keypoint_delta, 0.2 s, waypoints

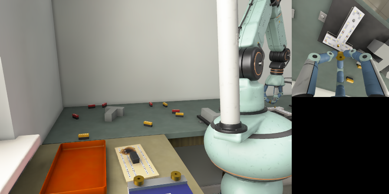R 698 310 1101, 0 100 1, -98 0 -20, 18, tips 0 -17 145, 15 9 145, -15 8 145. Base. Camera 381, 0 25 97, 100 0 0

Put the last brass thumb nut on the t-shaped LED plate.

R515505492485500498515501501t500512494i483491491m516491491
